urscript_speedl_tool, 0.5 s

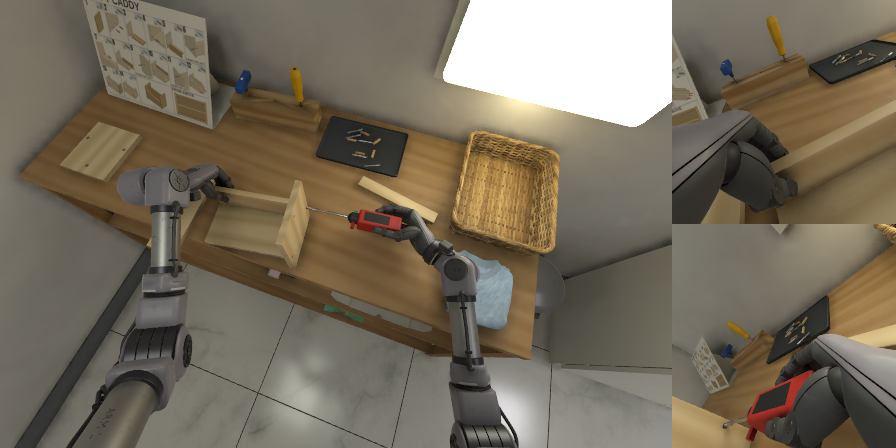R 110 669 308, -97 14 19, 22 17 96, 35, tips 13 20 124, 22 69 125, 5 71 125, -13 72 122, -32 64 109. L -296 691 396, 27 96 -6, -21 -1 -98, 8, tips 14 -36 124, 22 -59 125, 5 -60 125, -12 -60 121, -30 -55 109. Base. Head 0 66. Camera 1528, 0 91 41, 100 0 0

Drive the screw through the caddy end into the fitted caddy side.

speedl(in_tool([0.001, 0.001, 0.002, 0.00, 0.00, 0.00]), a=5) # right
rq_move(201) # right
set_thumb([0.000, 0.000, 0.000]) # right
set_index([0.000, 0.000, 0.000]) # right
set_middle([0.000, 0.000, 0.000]) # right
set_ring([0.000, 0.000, 0.000]) # right
set_little([0.000, 0.000, 0.000]) # right
speedl(in_tool([0.000, 0.000, 0.000, 0.00, 0.00, 0.00]), a=5) # left
rq_move(255) # left
set_thumb([0.000, 0.000, 0.000]) # left
set_index([0.000, 0.000, 0.000]) # left
set_middle([0.000, 0.000, 0.000]) # left
set_ring([0.000, 0.000, 0.000]) # left
set_little([0.000, 0.000, 0.000]) # left
set_base([0.000, 0.000, 0.000])
set_head([0.00, 0.00])
